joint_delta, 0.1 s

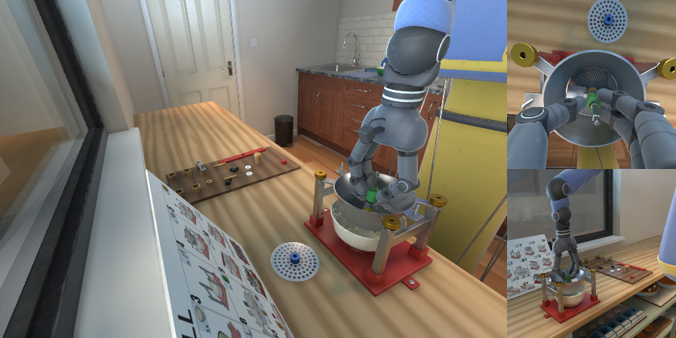R joints 97 13 -116 113 -68 -3 -77, 609 38 158, 1 -4 -100, -10 -99 4, 14, tips 0 -19 176, 15 17 177, -15 18 178. Torso joints 917. Base. Camera 1030 261 455, -44 -75 -49, -84 54 -6

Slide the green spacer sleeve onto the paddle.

R520506515514487520508506t500498500i500504500m500503500 B500500500
